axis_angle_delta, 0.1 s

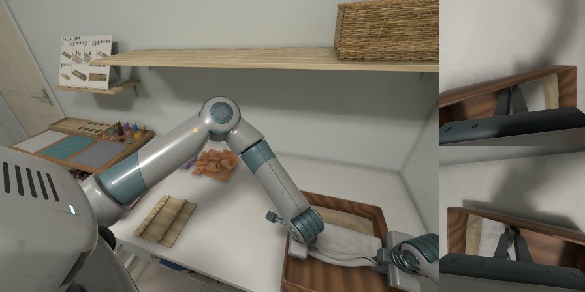R 695 -276 846, 36 18 -91, -83 -39 -40, 16. L 591 -57 845, 37 17 -91, 83 39 41, 10. Base. Camera 144 -211 1533, 55 63 -54, 72 -69 -7

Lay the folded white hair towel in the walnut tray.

right position: -0.3 -0.2 0.0; rotation: -0.42 0.91 0.00 2.3; gripper: 2.6
left position: -0.3 -0.2 0.0; rotation: -0.42 0.91 0.00 2.3; gripper: 2.3
base: 0.0 0.0 0.0
